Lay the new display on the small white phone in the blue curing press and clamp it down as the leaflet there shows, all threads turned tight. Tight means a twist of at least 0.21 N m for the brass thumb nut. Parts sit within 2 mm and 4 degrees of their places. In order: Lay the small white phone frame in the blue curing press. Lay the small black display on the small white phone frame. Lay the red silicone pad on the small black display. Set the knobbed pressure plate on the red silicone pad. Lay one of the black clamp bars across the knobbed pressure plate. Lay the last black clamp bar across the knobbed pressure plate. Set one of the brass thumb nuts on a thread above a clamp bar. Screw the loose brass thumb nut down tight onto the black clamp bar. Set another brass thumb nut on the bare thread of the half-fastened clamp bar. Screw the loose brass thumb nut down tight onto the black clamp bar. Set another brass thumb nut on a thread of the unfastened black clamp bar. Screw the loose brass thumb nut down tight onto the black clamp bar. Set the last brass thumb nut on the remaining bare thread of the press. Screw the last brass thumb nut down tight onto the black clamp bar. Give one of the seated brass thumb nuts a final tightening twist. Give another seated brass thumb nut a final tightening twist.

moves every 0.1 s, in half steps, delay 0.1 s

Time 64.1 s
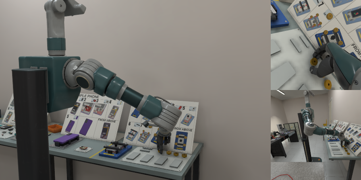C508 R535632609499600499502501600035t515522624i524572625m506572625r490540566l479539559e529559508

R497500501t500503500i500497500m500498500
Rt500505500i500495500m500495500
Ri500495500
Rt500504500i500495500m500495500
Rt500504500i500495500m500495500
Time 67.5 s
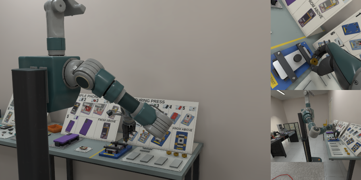C508 R488620620500600500498500600019t514529624i524564625m505563625r490542556l478541551e522571520

R496514499
hold
R498502499
hold
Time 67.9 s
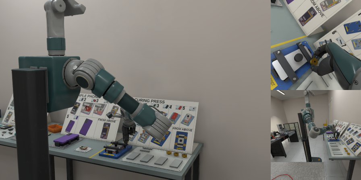C508 R488622620500600500498500600021t514528625i524564626m505563626r490542556l478541551e521572520

hold
Rt501509498i499495499m500496499
Rt500501500i500500501m500499500
Rt500499500i500501500m500501500
Rt500499500i500501500m500502500
Rt500499499i500502499m500502499
Rt500498500i500503500m500503500
Rt500496500i500505500m500505500r500500503l500499502
R496500499t501497500i499503500r500499504l500498505
Rm501502500r500497504l500499504
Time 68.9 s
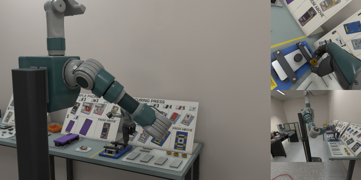C508 R488622620500600501498499600030t514524624i525569626m506568625r490542558l478541552e521572520

Rt501500500r500499505
R483498493l501500502
R462496481r500500504
R459496476r500500502l500500502
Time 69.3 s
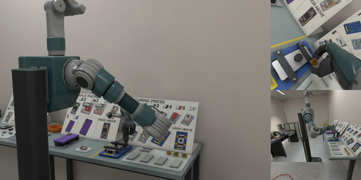C508 R486622620500600500498500600031t515524624i524570626m506570625r490541563l478540557e520573519

R484498478r500500502l500500502
R521500486
R557502493r500500501
R571502500m498494498
